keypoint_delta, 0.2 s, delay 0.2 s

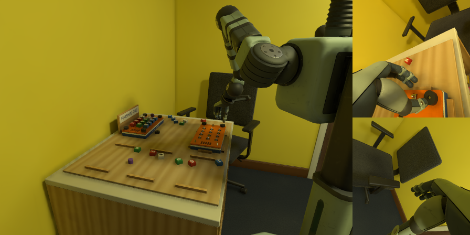R 607 188 1073, 0 100 0, -13 0 99, 81, tips 13 -10 103, 18 89 104, 3 90 105, -11 90 102. L 231 353 977, 1 100 1, 39 1 -92, 32, tips 13 -17 105, 20 -62 106, 5 -62 106, -9 -34 55. Base. Camera 433, 0 33 94, 100 0 0

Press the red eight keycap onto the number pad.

R499500501501500499501500499 L453501594515500504492500501t500500500i500500500m500499500r500500500 B500500500
